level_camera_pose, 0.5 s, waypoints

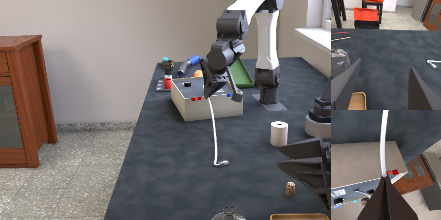R 113 382 1171, -50 72 47, -79 -17 -59, 1. L 212 351 673, -93 24 28, 31 6 95, 75. Camera 478, -2 34 94, 100 5 0
R528596543450572547421483441001 L553588418407524528531506595075

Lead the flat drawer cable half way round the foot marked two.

R532587550455579541439506421000
